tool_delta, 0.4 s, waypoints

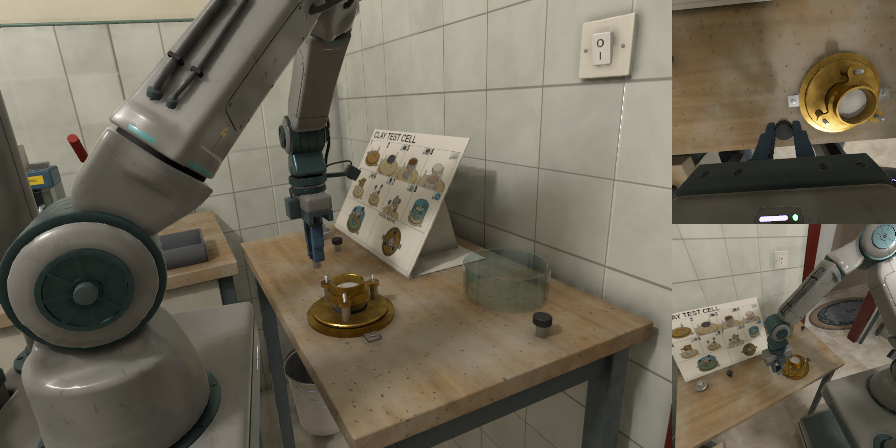R -65 287 756, 0 100 0, 37 0 -93, 24. Base. Camera 372, -3 30 96, 100 9 0

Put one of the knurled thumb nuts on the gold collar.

R496554474500500420492 B500500500
